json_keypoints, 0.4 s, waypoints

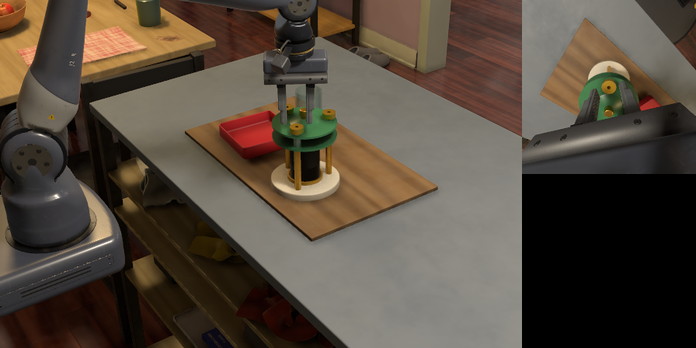R 497 -163 182, -1 -1 -100, -83 56 0, 35. Base. Camera -214 -1224 842, 44 73 -52, 85 -53 -4
{"arm": {"points": [497.5, -161.6, 301.6, 519.7, -178.1, 181.6, 473.8, -147.3, 181.6]}, "base": [0.0, 0.0, 0.000]}

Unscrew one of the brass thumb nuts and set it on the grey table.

{"arm": {"points": [496.5, -162.6, 284.1, 518.9, -178.8, 164.1, 473.2, -147.7, 164.1]}, "base": [-0.1, 0.0, 0.000]}
